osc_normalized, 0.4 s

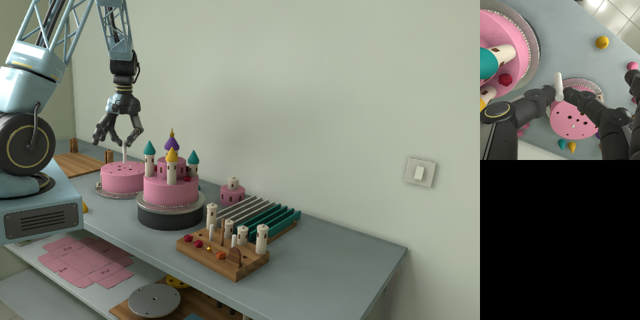R 450 421 274, -2 1 -100, -77 64 2, 6, tips 0 -17 174, 30 94 176, 0 12 176, -30 95 176. Base. Camera -15 -955 658, 56 77 -29, 82 -57 6

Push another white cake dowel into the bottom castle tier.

[0.217, 0.543, -0.169, 0.003, 0.005, 0.000, 1.00, 0.000, 0.000, 0.000, 0.000, 0.000, 0.000, 0.000, 0.000, 0.000, 0.000, 0.000, 0.000, 0.000, 0.000, 0.000]
